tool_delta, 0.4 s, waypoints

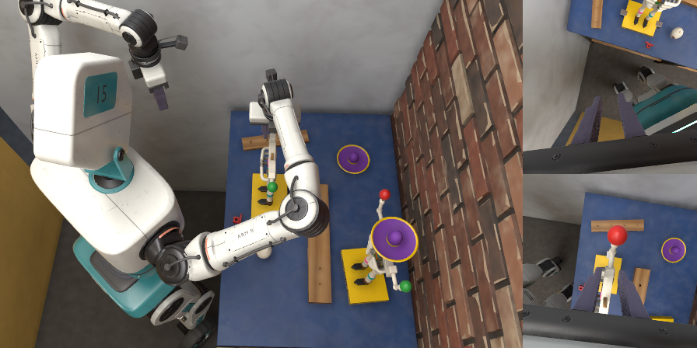R 45 1141 689, 0 98 18, 100 1 -2, 31. L -254 1017 717, 0 100 -1, 39 0 -92, 30. Base. Camera 1474, 1 90 44, 100 -1 0

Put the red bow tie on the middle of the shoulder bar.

R488488455504497474500 L500500500 B500500500
